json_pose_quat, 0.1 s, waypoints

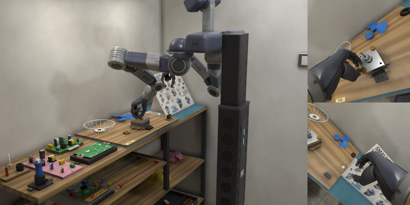R 407 -235 1042, 0 0 -100, 98 21 0, 29, tips 15 25 124, 24 69 125, 6 69 125, -10 41 66, -21 39 59. L 413 88 914, 1 1 -100, -99 -11 -1, 9, tips 9 -41 120, 23 -65 125, 6 -65 125, -10 -41 64, -21 -39 59. Base. Camera -680 1646 1476, 52 -82 -24, -85 -53 -2
{"right": {"position": [0.407, -0.235, 1.042], "rotation": [0.002, 0.629, 0.777, -0.001], "gripper": 0.029, "thumb": [0.015, 0.025, 0.124], "index": [0.024, 0.069, 0.125], "middle": [0.006, 0.069, 0.125], "ring": [-0.010, 0.041, 0.066], "little": [-0.021, 0.039, 0.059]}, "left": {"position": [0.413, 0.088, 0.914], "rotation": [0.008, -0.744, 0.668, 0.000], "gripper": 0.009, "thumb": [0.009, -0.041, 0.120], "index": [0.023, -0.065, 0.125], "middle": [0.006, -0.065, 0.125], "ring": [-0.010, -0.041, 0.064], "little": [-0.021, -0.039, 0.059]}, "base": [0.000, 0.000, 0.000]}

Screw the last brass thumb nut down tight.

{"right": {"position": [0.406, -0.236, 1.042], "rotation": [0.000, 0.625, 0.781, 0.001], "gripper": 0.028, "thumb": [0.015, 0.026, 0.124], "index": [0.024, 0.068, 0.126], "ring": [-0.010, 0.041, 0.065], "little": [-0.022, 0.039, 0.060]}, "left": {"position": [0.404, 0.082, 0.908], "rotation": [-0.003, -0.744, 0.668, 0.003], "gripper": 0.045, "thumb": [0.027, -0.004, 0.125], "index": [0.024, -0.066, 0.126], "ring": [-0.010, -0.041, 0.066], "little": [-0.020, -0.039, 0.060]}}
